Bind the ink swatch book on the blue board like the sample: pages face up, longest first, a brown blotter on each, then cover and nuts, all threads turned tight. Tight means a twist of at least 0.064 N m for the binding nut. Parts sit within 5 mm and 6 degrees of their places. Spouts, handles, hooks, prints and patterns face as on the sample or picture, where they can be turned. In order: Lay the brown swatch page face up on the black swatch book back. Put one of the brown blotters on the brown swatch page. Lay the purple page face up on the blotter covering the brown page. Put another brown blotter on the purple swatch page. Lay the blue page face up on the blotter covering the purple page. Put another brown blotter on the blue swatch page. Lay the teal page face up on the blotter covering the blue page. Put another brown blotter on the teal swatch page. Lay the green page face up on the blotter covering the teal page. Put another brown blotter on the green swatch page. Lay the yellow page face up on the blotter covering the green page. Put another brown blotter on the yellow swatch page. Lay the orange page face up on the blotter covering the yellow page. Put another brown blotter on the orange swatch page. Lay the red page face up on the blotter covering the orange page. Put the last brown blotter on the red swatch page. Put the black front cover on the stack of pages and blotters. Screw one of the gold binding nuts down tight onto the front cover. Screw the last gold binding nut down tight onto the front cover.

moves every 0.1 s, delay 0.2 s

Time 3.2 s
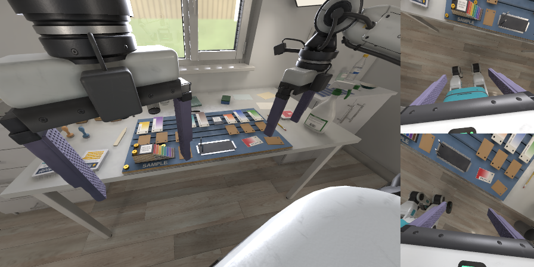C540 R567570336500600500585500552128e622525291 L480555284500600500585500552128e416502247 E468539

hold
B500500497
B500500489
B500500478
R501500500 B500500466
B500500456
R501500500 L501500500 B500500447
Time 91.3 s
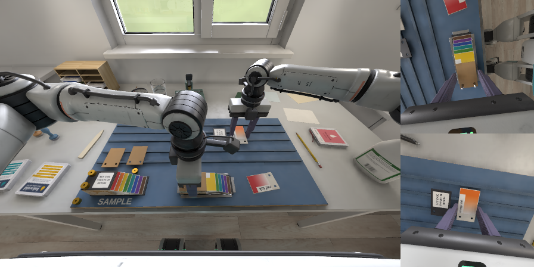C549 R543616342500600500600500501057e599538293 L496609291500600500501500400066e422543300 E500549

R500485500 L499487501500499501500
R498472497500502500500 L493483504500493501500
R494464493500506500500 L484484508500486500500e481487494
R484473482500516500500e499482498 L467490516500474500500
R475486469500526500500 L453496524500461500500
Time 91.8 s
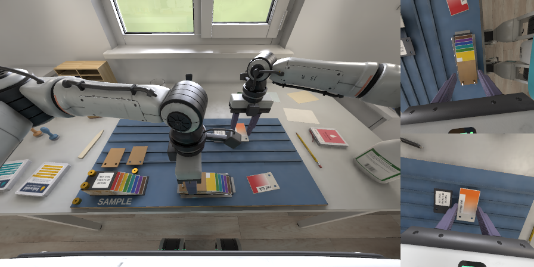C549 R543609342500600500600500499057e599535293 L495604292499600500505500400066e421540300 E500549

R466495459500535500500 L445499528500454500500
R460500452499541500500 L441502529499451500500
R458500450499544501500 L440501531500450500500
R457500450499545501500e477488508 L441501531500450501500
R458500450499545501500 L447507528500455501500
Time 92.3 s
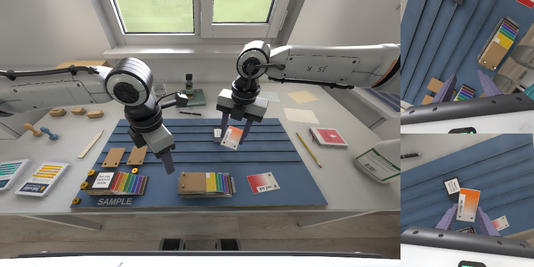C549 R528601324501600501586500449057e596528293 L470601304500600499570499429066e396538288 E500549

R459500451499544501500 L455514523500462501500
R463500456499539501500 L470515515501475501500
R470500464499532500500 L485512508501488501500
R481500476499521500500 L495506503501496500500
R490500488500511501500
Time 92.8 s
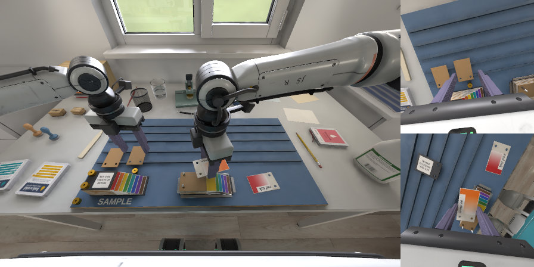C549 R506601298500600500523500403057e580521298 L444606317500600499600500497066e382541275 E500549

R496500496500505501500
hold
hold
hold
hold
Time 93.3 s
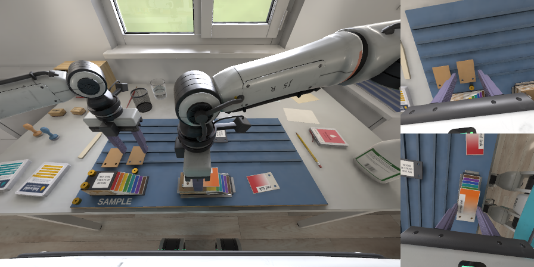C549 R500601291500600500501500400057e574520299 L442608318500600500600500501066e381541274 E500549

R498500500
R495500500 L500501501
R492500500 L499504501
R490501500 L498506501
R493504500 L498508501
R497507500 L499510501
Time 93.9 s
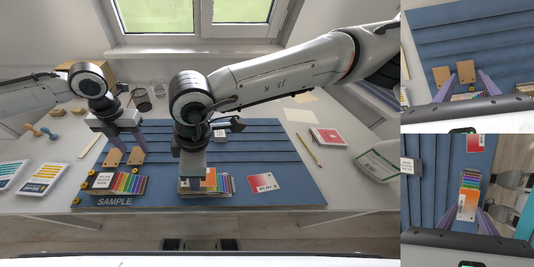C549 R498601291500600500501500400057e572520299 L442609318500600500600500501066e381542274 E500549

R499509500 L500511500
R500510500 L500511500
R500511500 L500509500
R500510500500500500510e497500500 L500507500500500500488
R500506500500500500509e498499500 L500505500
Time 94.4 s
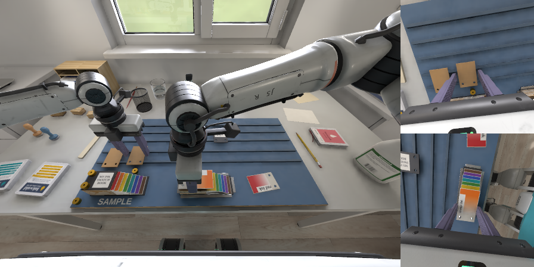C549 R496606291500600500501500400057e569522300 L442614319500600500600500501066e381544274 E500549

R500502500
hold
hold
hold
L500500500500500500496
hold
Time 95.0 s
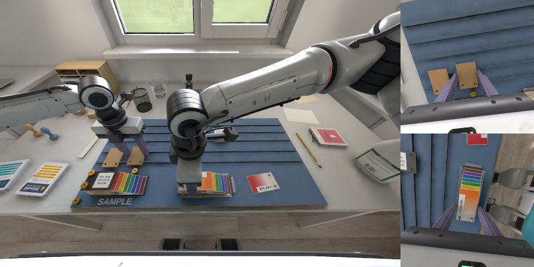C549 R496608291500600500501500400066e569523300 L442616319500600500600500501058e381545274 E500549

hold
R500494500 L500493500
R501488500500501500500 L500485500
R504484500500505500500 L500473499
R508485500500512500500 L500466500
R516491501500524500500 L500473500
R525497502500536500500 L500486500
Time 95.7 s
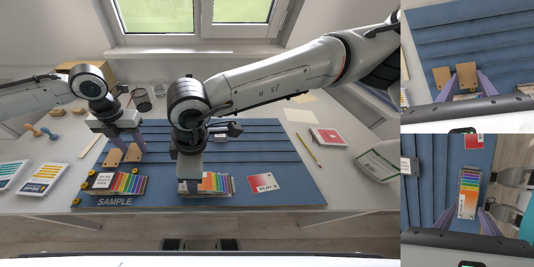C549 R498603291500600500495500400066e570520299 L442607319500600500600500501057e381543274 E500549

R530500502500544500500 L502495499499502501500
R532500501500547499500e529490489 L507499497500505500500e503495504
R533500501500549499500e529489487 L519500491500514500500
R533500501500549500500e531491485 L532500485500525500500
R533500501499549500500e531494484 L545500479500535500500
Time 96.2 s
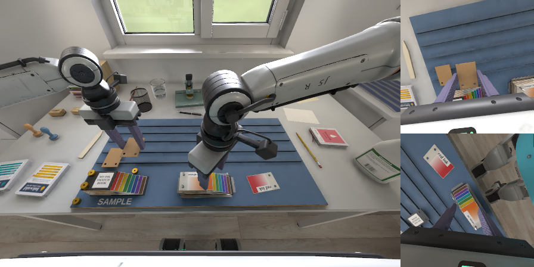C549 R512601291500600500429500430066e583516295 L444602318500600500600500495057e382539275 E500549

R533500502499549499500e530495483 L554500474500541500500
R533500502500549499500e530494481 L558500472500544500500
R533500501500549499500 L559500472499545499500
R533500501500549499500 L559500472499545499500
R533500502500549499500 L557500473500543499500
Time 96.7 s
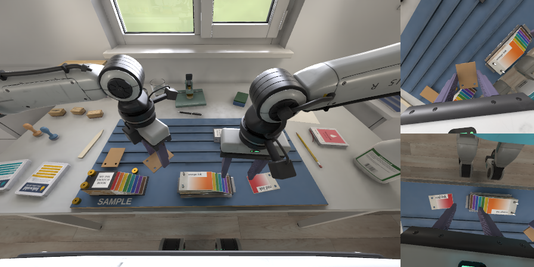C549 R531601292499600500401499516066e601512286 L471601305499600500571501429057e396538288 E500549

R534500502500549499500 L550500475500538499500
R533502501500548500500e525502475 L541500479500532499500
R528509501500543500500 L527500487500521499500
R523514501500535499500 L514500494500510499500
R516514501500523499500
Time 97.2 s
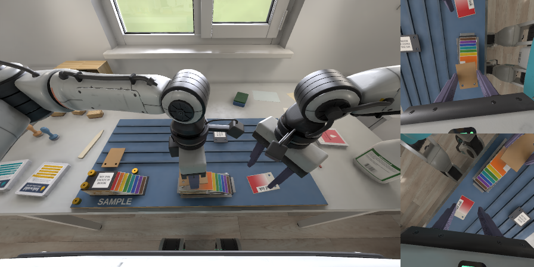C549 R548602293499600500454499589066e617513273 L498602292500600500507500400057e422538300 E500549

R508511501500512499500 L501500500500501500500
R503506500 L500500500
R501501500500501500500
hold
hold
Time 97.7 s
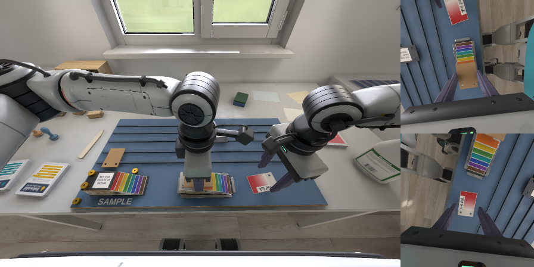C549 R554608293500600500482500598066e621517269 L501602291500600500501500400057e426538301 E500549

hold
R500501500 L498500500
R500502500 L495500500
R501504500 L492501500
R501506500 L491501500
R501510499 L493503500
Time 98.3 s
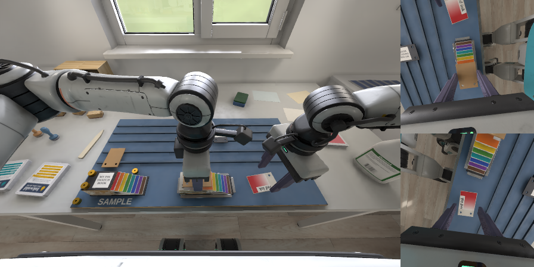C549 R555608293500600500482500598066e622517269 L499602291500600500501500400057e425538301 E500549

R501512499 L496506500
R501513500e500511504 L499508500
R500513500e501513504 L500509500500499500500
R500511500e499510504 L501510500
R500508500500500500488 L500509500500500500510
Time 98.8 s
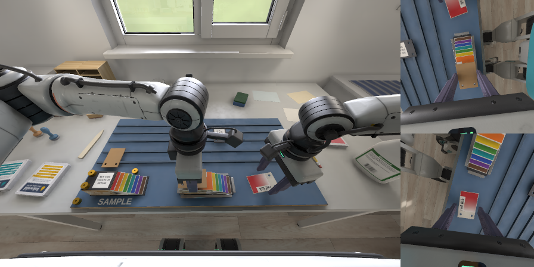C549 R555614293500600500482500598066e622520270 L496604291500600500501500400057e422540300 E500549

R500504500 L500505500500500500509
R500502500 L500502500
hold
hold
hold
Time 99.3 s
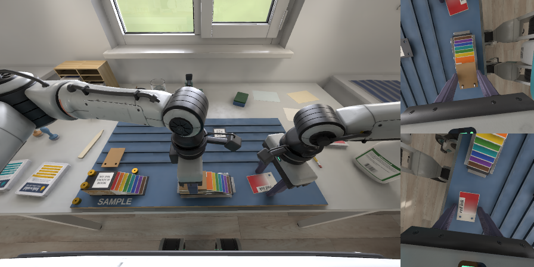C549 R555617293500600500483500598066e622523271 L496608291500600500502500400063e422542300 E500549

hold
R500501500500500500496
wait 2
R500493500 L500495500
R500484500 L499490500
R498469500500497500500 L495486502500497500500
R494461500500492500500 L488486504500493500500
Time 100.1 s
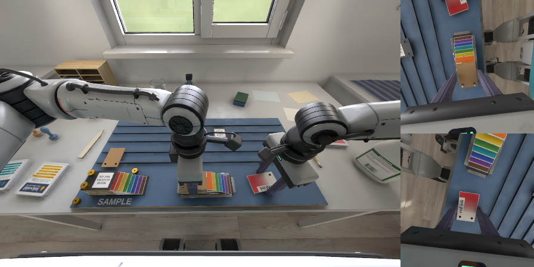C549 R555615293500600500483500598057e622523271 L496606291500600500502500400066e422541300 E500549

R487470499500480500500 L473491509500484500500e471491490
R479484499500468499500e483487515 L459497515500476500500
R473494499499458499500e476487524 L449499518499470500500
R469499499499452500500e474492526 L443500520500466500500
R468501499500450501500e475497523 L441501521500465500500
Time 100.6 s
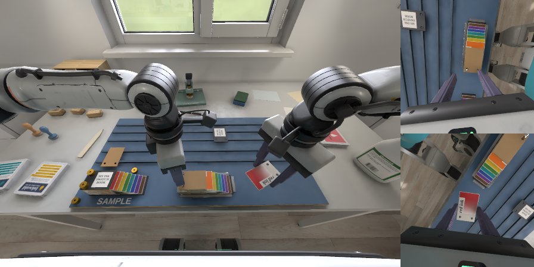C549 R548601293501600500448500585057e619516271 L482601296500600500530500405066e410537296 E500549

R468500499500450501500 L441500521500465501500
R468500498500450501500 L441500521500465501500
R468500499500450501500 L440500521500465501500
R468500499500450501500 L440501521500465501500
R468500499500450500500e470503518 L443503520500466501500
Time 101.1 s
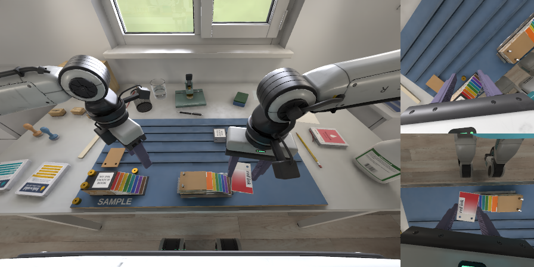C549 R531601292500600500400500507057e604514284 L450601307501600500583499445066e384538277 E500549

R469501499500450500500e470503516 L450509517500470500500
R469500499500450501500e471505514 L459515514500476500500
R468500499500450501500e471507513 L474514510500485501500
R469500499500451501500e470507511 L487509505500492501500
R472500499500455500500 L495505501
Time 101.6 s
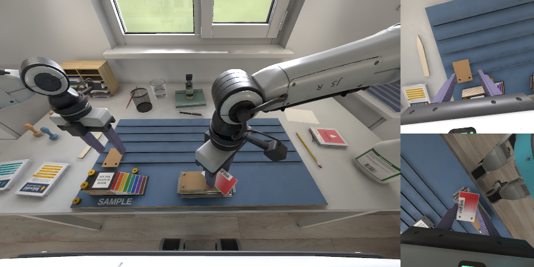C549 R513601291500600500437500422057e588517294 L423606316501600499600499497066e373541261 E500549

R477500499500462500500
R485500499500475501500
R492500500500488501500
R497500500500495500500
hold
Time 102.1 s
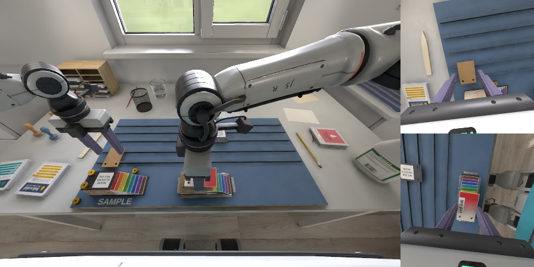C549 R501601291500600500499500400057e574520299 L421608317500600499600500501066e372541260 E500549

hold
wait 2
R498500500
R496500500 L500501500
R492500499 L499503499
R490501499 L499506499
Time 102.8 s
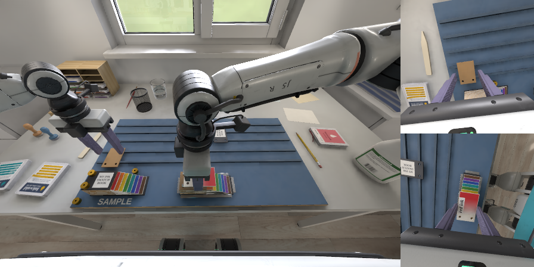C549 R500601291500600500502500400057e573520299 L421608317500600500600500501066e372541260 E500549

R492504499 L499509499
R497506500 L499510499
R499508500 L499511499
R500509500 L500511499
R500509501 L500509500501500500500
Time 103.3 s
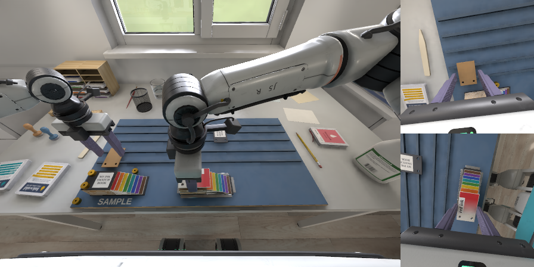C549 R496603290501600500502500400057e569521300 L420611316500600499600500501066e372543259 E500549

R500508500500500500510 L500507500501500500488
R500505500500500500509
L500502500
hold
hold
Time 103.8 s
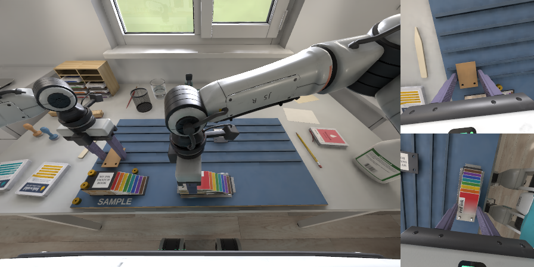C549 R496607290501600500502500400057e569524300 L420616316500600500600500501066e372544259 E500549

hold
hold
L500500500500500500496
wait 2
R500494500 L500493500
R500489501500499500500 L501484500
R503487507500494500500 L504472499500502500500
R509489516500487500500 L509465497499506500500
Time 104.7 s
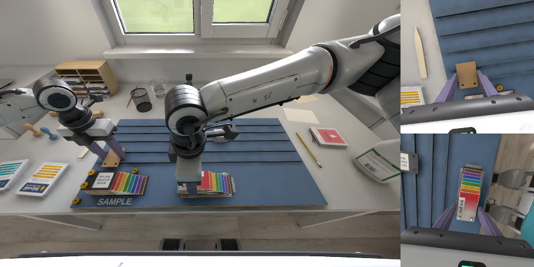C549 R496606291501600500502500400066e569523300 L420615316500600500600500501057e372544259 E500549

R516494532500474500500 L524473492499514500500
R522499546499462500500 L539487488500522500500e511494519
R526501553499456500500e513507499 L550497484500528501500e516495526
R527500554500453500500e519510497 L556500482500531500500e520496533
R527500553501454501500 L557500482499531499500
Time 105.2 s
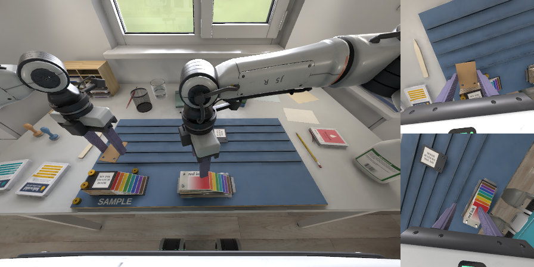C549 R503602304500600500538500408066e577525300 L431602313500600500598500481057e374540264 E500549

R526501552501455501500 L556500482499531499500
R525504551501456500500 L557500481500532499500
R523511548501459499500 L561500481500534499500
R518515537501468499500 L563500480500535499500e552497537
R510514522501481500500 L564500480500535499500e555496533
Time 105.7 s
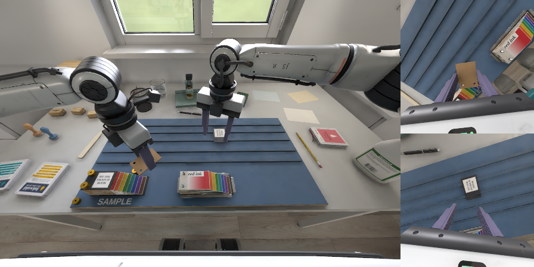C549 R517602333499600499595500468066e584531299 L461601303500600500570501428057e390539283 E500549

R503509509501491500500 L559500481500533499500
L552500483500529499500
L538500488500521499500
L522500493500512499500
R500500501 L509500497500505499500
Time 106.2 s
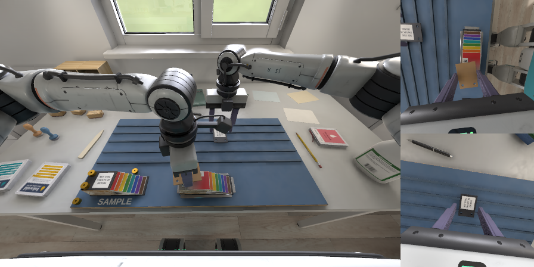C549 R523608344500600499600500501066e583535300 L494602293500600500514500401057e420538300 E500549

L503500499
R500500500
L500500500500500500500
hold
hold
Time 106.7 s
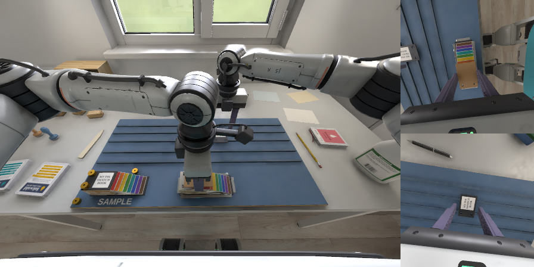C549 R523608344500600500600500501066e583535300 L500602291501600500502500400057e426538301 E500549

L498500500
R500501500 L495500500
R500503499 L492500500
R501506499 L490501500
R501508499 L492503500
R500510500 L496505500
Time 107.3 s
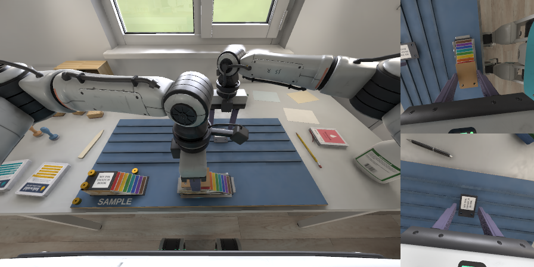C549 R523609344500600500600500501066e583535300 L498602291501600500502500400057e424538301 E500549

R500511500 L499507500
R500511500 L500507500
R500509500 L500507500
R500506500500500500488 L500507500500501500510
R500504500 L500504500500501500509
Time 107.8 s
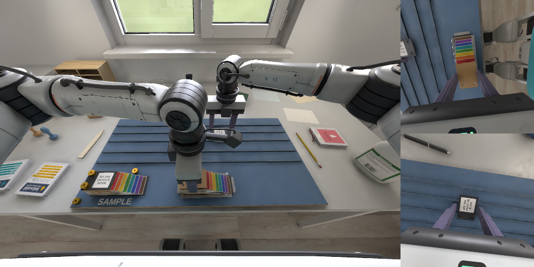C549 R523614344500600500600500501066e583538300 L496605291500600500502500400057e422540300 E500549

hold
L500500500
hold
R500501500500500500496
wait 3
R500495500 L500495501
R500487499 L499489500500499500500
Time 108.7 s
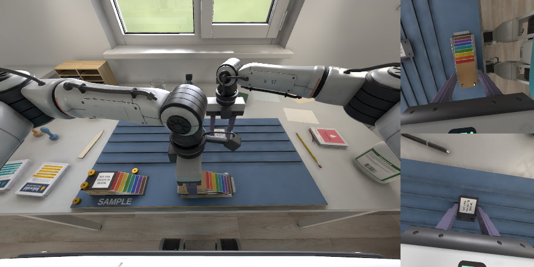C549 R523616344500600500600500501057e583539300 L496606291500600500501500400066e422541300 E500549

R499473498501502500500 L496488499500498500500
R497465494500505500500 L489490498499495500466
R493472483499514500500 L472494497500488500500
R488484471499524500500 L455498494500481500500e455497482
R482493459500534500500e504488497 L441500492500475500500e440497470
